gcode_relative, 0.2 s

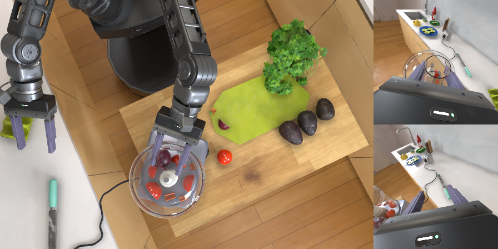R 498 -467 336, 70 -43 -57, -52 -86 0, 70. L 690 -172 370, 57 -58 -58, -71 -70 0, 56. Camera 706 -123 1179, -11 5 -99, 42 91 0

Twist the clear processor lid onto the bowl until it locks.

T1 G91 G1 X0.1 Y0.1 Z0.0
T2 G91 G1 X1.4 Y2.7 Z-0.1 A0.0 B0.0 C-3.3 S46.8
